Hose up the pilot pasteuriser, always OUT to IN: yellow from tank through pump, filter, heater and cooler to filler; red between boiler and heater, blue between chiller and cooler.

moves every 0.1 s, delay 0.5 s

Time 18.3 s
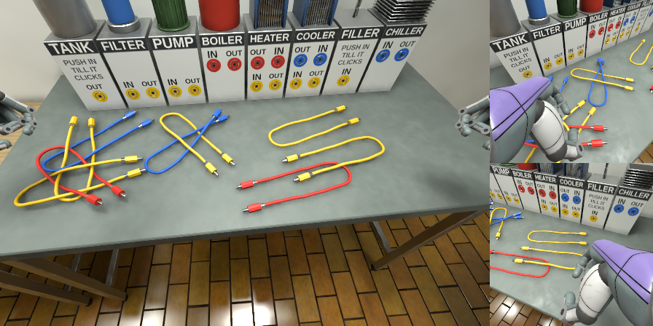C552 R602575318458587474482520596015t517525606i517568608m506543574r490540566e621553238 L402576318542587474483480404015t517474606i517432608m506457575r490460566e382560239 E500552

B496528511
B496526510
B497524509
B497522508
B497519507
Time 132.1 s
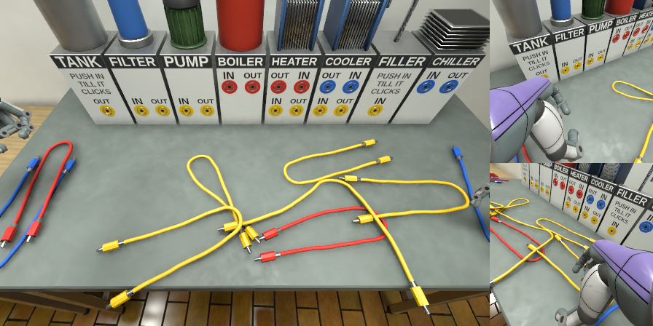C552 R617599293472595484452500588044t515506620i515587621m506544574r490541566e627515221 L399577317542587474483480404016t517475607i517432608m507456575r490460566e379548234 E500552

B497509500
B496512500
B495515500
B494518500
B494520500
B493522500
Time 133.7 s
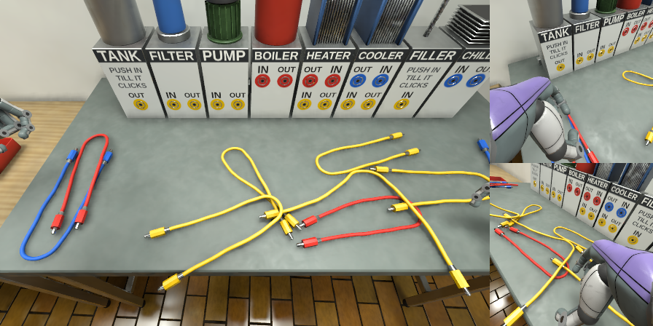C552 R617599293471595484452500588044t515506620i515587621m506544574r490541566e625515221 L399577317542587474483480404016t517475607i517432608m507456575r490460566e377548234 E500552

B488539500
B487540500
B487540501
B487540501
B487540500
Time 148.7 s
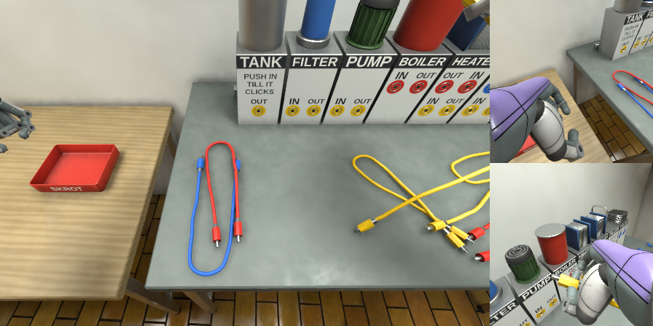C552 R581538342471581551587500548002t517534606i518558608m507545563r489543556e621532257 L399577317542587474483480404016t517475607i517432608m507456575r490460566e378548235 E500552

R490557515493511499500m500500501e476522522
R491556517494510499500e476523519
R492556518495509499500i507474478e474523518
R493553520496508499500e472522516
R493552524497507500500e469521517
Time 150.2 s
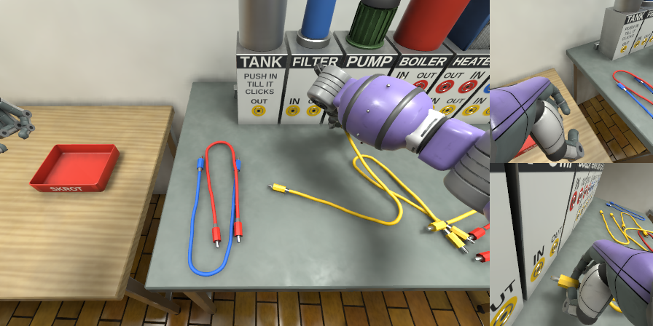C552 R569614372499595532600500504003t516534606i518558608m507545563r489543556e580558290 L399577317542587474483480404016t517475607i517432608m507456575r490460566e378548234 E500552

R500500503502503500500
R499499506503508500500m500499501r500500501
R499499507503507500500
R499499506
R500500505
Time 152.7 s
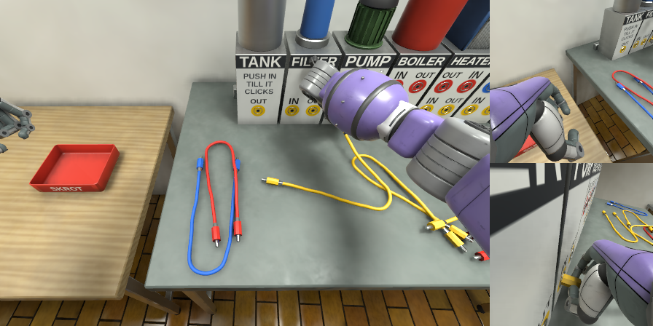C552 R568614381501592539600499498001t515537605i518561608m507545563r489543555e571558295 L399576317542587474483480404016t517475607i517432608m507456575r490460566e378548235 E500552

R502499498499499500500
R501500498
R501500498499500500500
hold
Rt504522484i506473481
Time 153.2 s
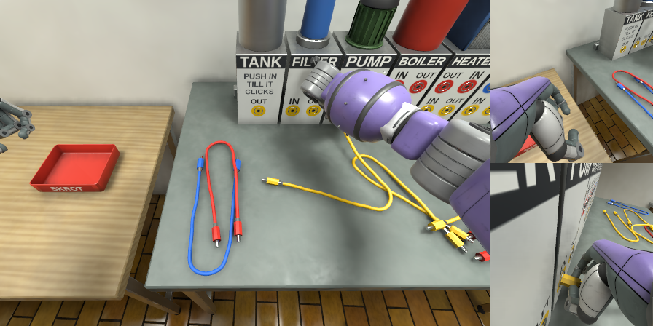C552 R568614380500591540600500499001t516537605i518561608m507545563r489543555e574559293 L399576317542587474483480404016t517475607i517432608m507456575r490460566e378548235 E500552

Rt503522485i505474482
R501500500t501511494i502487494
R499500501t500501500i500500501
Rt501500500i500501500
Rt500499500i500502500
Rt501498500i500502499
R500500500t500497500i500503499
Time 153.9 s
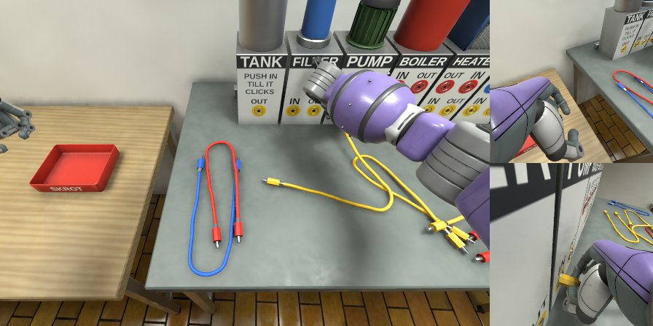C552 R569614379500592539600500500002t517535605i518560608m507545563r489543555e574558293 L399577317542587474483480404016t517475607i517432608m507456575r490460566e378548234 E500552

R500496498t500491501i499507499m500499505r500498504e504495500
R499491494t500493501i499505499m500499506r500499505e510494499
R499482488m500500506r500500507
R497477480t500499500m500500506r501499506
R491470471500496500500m500500505
R484468460501489500500r500499503
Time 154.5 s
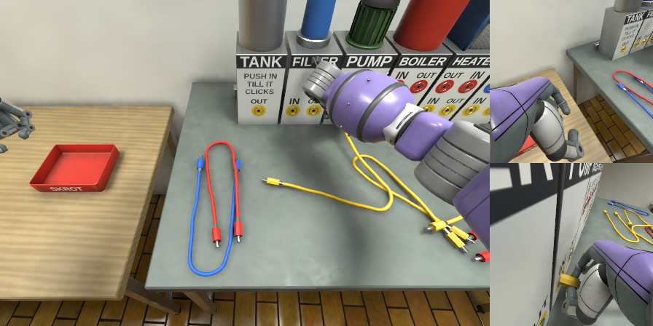C552 R568614379500592539600500500008t517531606i518565608m507545563r489543556e574558293 L399577317542587474483480404016t517475607i517432608m507456575r490460566e378548234 E500552

R480475456502481500500i500499500
R478484458502474501500m500500501e538494474
R477493462502471501500e535493473
R476499465502470501500e531495473
R476504468502470502500e527497473
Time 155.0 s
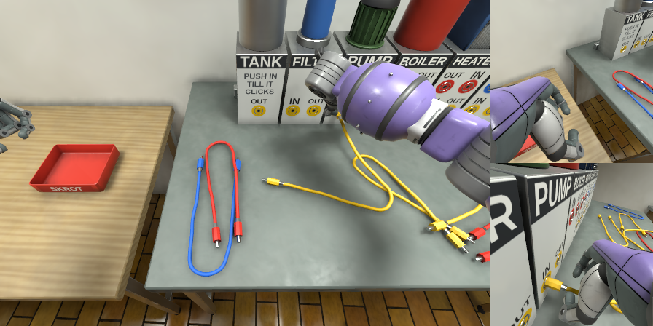C552 R565601368498592540600500504016t517525607i517569607m507544573r490541564e588555287 L399577317542587474483480404016t517475607i517432608m507456575r490460566e378548234 E500552

R476507471502469503500e525496473
R476510473502469503500e522496474
R476514475502470503500e518497476
R475516477502470503500e514497479
R474520478502469503500e511499482
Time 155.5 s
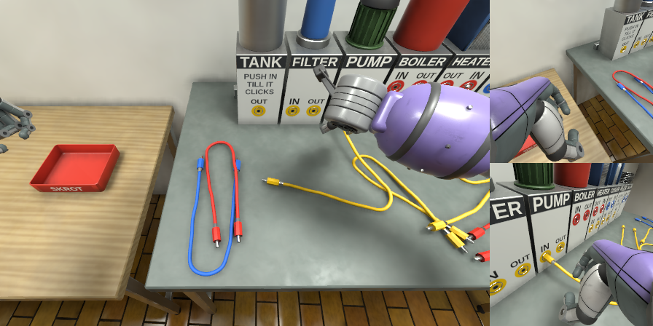C552 R553596347478590539586499550016t517525607i517568607m507544574r490540566e606553273 L399577317542587474483480404016t517475607i517432608m507456575r490460566e378548234 E500552

R475524481501471504500e506502488
R477528485501475503500e501506495
R481526491501485502500
R485524496500494501500
R491516498
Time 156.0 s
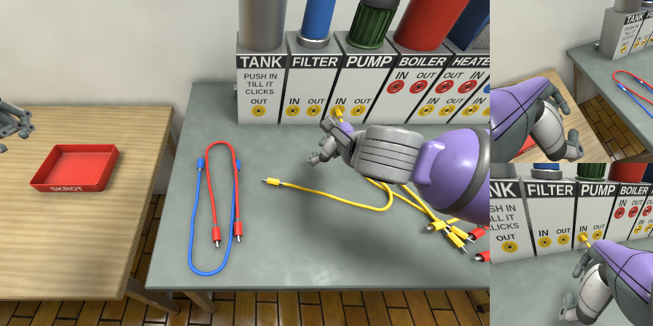C552 R539603333456587523546500589016t517525607i517568607m507544574r490540566e614552262 L399577317542587474483480404016t517475607i517432608m507456575r490460566e378548235 E500552

hold
hold
R501500501
R500501501
R490507503500498500500
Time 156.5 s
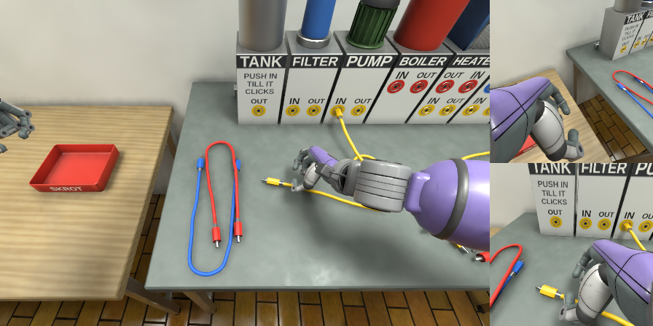C552 R528615326448585509518500598016t517525607i517568607m507544574r490540566e612557262 L399576317542587474483480404016t517475607i517432608m507456575r490460566e378548234 E500552

R478516506500495500500
R478519506
R488515503500498500500
R496510500
R498507500
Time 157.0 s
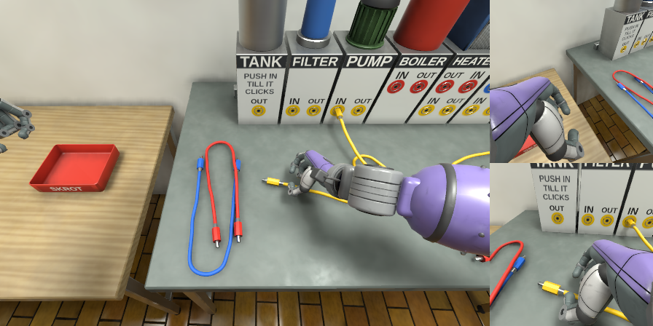C552 R526617327448585509517500599016t517525607i517568607m507544574r490540566e611558263 L399576317542587474483480404016t517475607i517432608m507456575r490460566e378548234 E500552

R499504500
hold
R500502500
Rr501500501
hold
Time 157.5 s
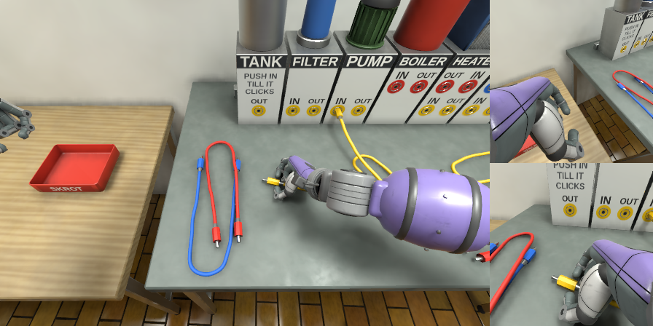C552 R520624328448585506513500599016t517525607i517568607m507544574r490540565e606564266 L399576317542587474483480404016t517475607i517432608m507456575r490460566e378548234 E500552

Rt500502500i500499500
Rt501505500i501495500r500500501
hold
Ri500495500
Rt500502500i500495500
Ri501495500
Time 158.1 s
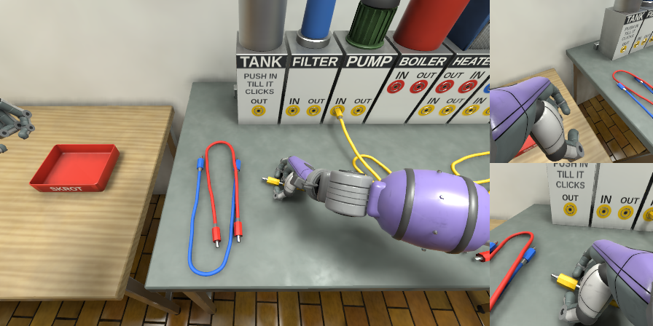C552 R520625329448585507513500599016t517525607i517568607m507544574r491540565e606564266 L399576317542587474483480404016t517475607i517432608m507456575r490460566e378548234 E500552

Rt500499500i501495500
Rt500502499i500497499
Rt501514493i502487492m500500498r499500499
Rt503524486i505479485m500500497r499500497
Rt504527483i506476482m500500497
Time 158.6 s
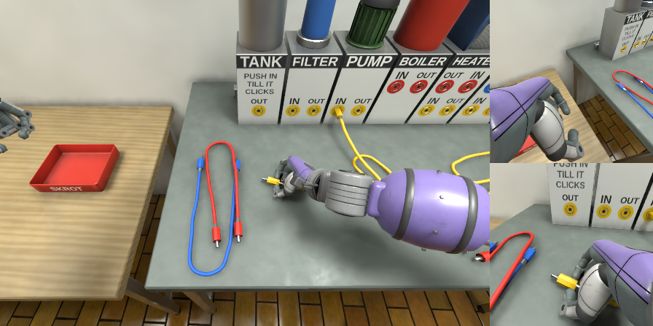C552 R520625329448585507513500599007t518530607i518561608m507544574r491540565e606564266 L399576317542587474483480404016t517475607i517432608m507456575r490460566e378548234 E500552

Rm500500497r500500497
Rt503526484m500500497r500500497
Rt503526484m500500497
Rt503526483i506475482m500500497r500501497
R500500500
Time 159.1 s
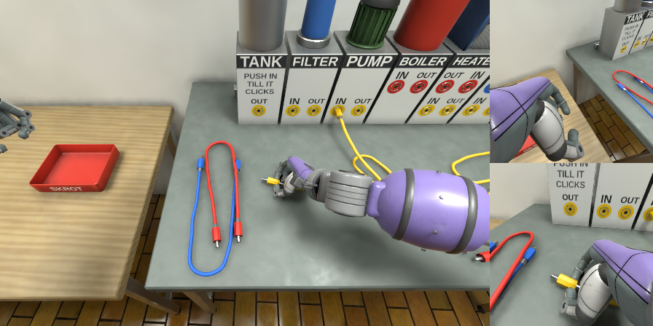C552 R520625328448585506513500599003t518533605i518558607m507544571r490541563e606564266 L399576317542587474483480404016t517475607i517432608m507456575r490460566e378548234 E500552

R500495500m500500497r500501497
R501488500e503492502
R503481501500503500500m500500497r500501498e504489502
R506476502500507499500e504490502
R509478503499514496500e500495504
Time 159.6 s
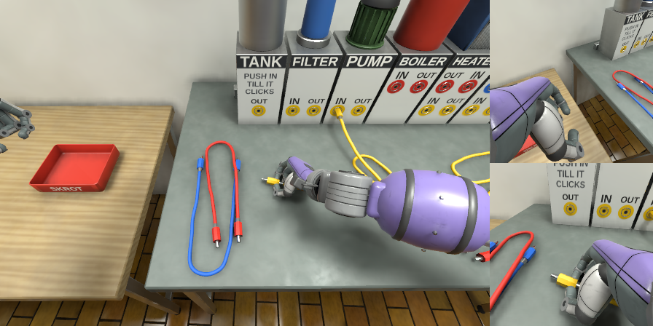C552 R520625328448585507513500599002t518534606i518558608m507544567r490542559e606564266 L399576317542587474483480404016t517475607i517432608m507456575r490460566e378548234 E500552

R512481504498519494500e495500507
R514485505498522494500e491503510
R515490505498523494500e488505512
R516492506497524494500e486506513
R516494506496524495500e484505514
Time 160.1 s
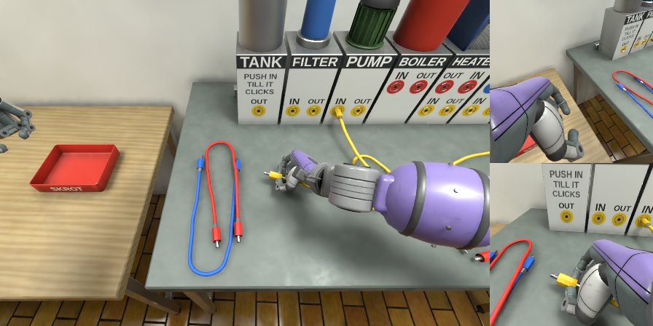C552 R522617329450586510520500598002t518534606i518559608m507544563r490543556e607560267 L399577317542587474483480404016t517475607i517432608m507456575r490460566e378548234 E500552

R518496507496524495500e484504514
R520495508495523495500
R521493508496518496500
R521491508497512497500
R515493506499506498500
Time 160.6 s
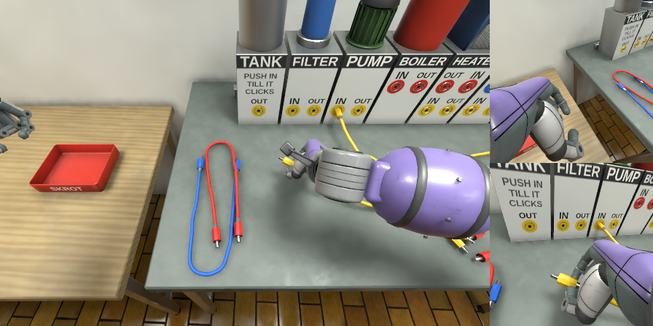C552 R531610332466591524559500581002t518534606i518559608m507544563r490543556e601562273 L399576317542587474483480404016t517475607i517432608m507456575r490460566e378548234 E500552

R506497502
hold
hold
hold
hold
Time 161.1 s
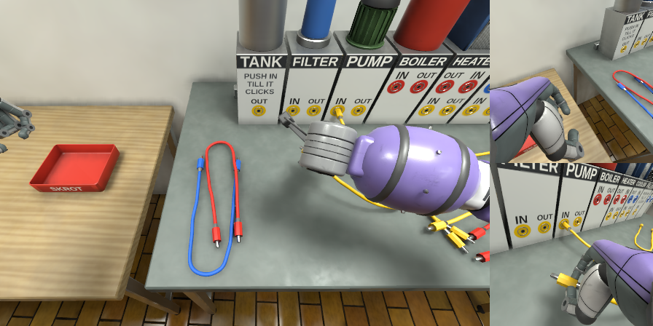C552 R542607336481594526581500558002t518534606i518559608m507544563r490543556e598562276 L399577317542587474483480404016t517475607i517432608m507456575r490460566e378548234 E500552

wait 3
B500500503
B500500515
B499500532
B499500548
R499500500500501500500 B499500559
R500500500 B499499562
R500500500 B499499556
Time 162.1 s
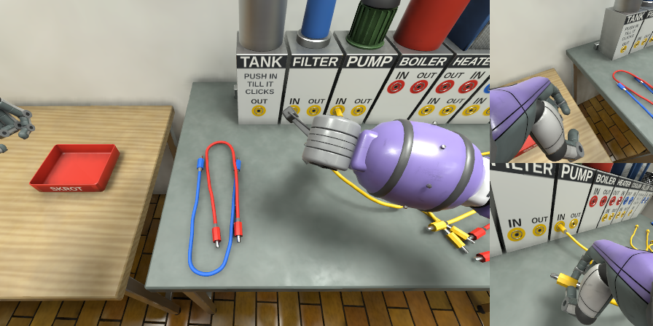C552 R542606337481595527582500558002t518534606i518559608m507544563r490543556e598562277 L399577317542587474483480404016t517475607i517432608m507456575r490460566e378548233 E500552

B500500544
B500500527
hold
hold
hold
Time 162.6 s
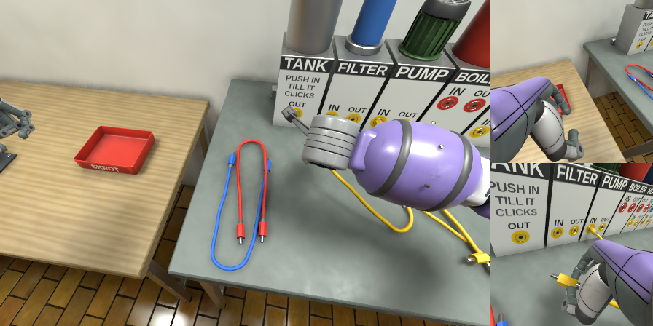C552 R543606337482595527582500557002t518534606i518559608m507544563r490543556e597562278 L399577317542587474483480404016t517475607i517432608m507456575r490460566e378548232 E500552

hold
hold
hold
R501500503500503500500
R503500506500507500500
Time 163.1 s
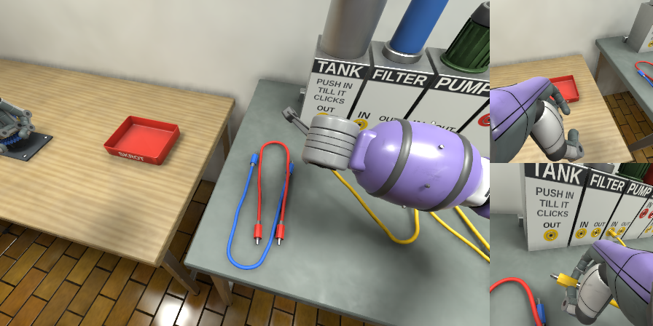C552 R542606337482595527582500557002t518534606i518559608m507544563r490543556e598562276 L399577317542587474483480404016t517475607i517432608m507456575r490460566e378548234 E500552

R503500509500510500500
R504500511500513500500
R505501515500518500500
R506502517500522500500
R507503519500524499500
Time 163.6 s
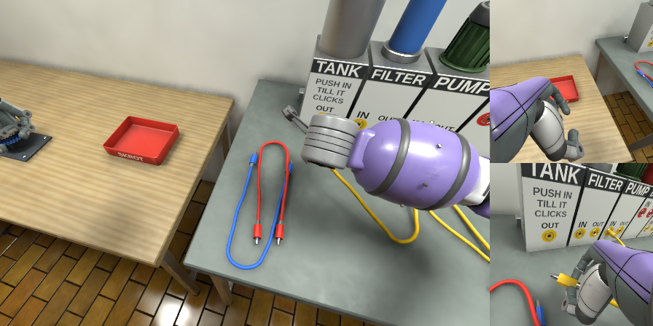C552 R543606338483594528585500553002t518534606i518559608m507544563r490543556e597562277 L399577317542587474483480404016t517475607i517432608m507456575r490460566e378548234 E500552

R507503520500524499500e473501516
R507504522500523500500e473499516
R508506524500523500500e470498516
R508509525500521500500
R508510526501517500500
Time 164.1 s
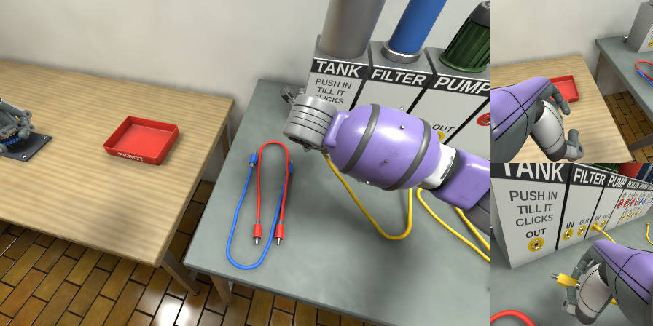C552 R546607346493595532598500521002t518534606i518559608m507544563r490543556e586565283 L399577317542587474483480404016t517475607i517432608m507456575r490460566e378548234 E500552

R507510523500510500500
R506508518500504499500
R504505510
hold
R500500501
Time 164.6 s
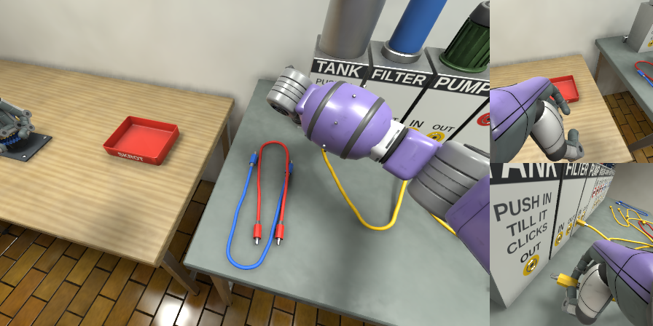C552 R551611359506595532598500482002t518534606i518559608m507544563r490543556e570564291 L399576317542587474483480404016t517475607i517432608m507456575r490460566e378548234 E500552

hold
hold
R501500502503500500500
R502500504505501499500
R502500505504501499500
R501500505
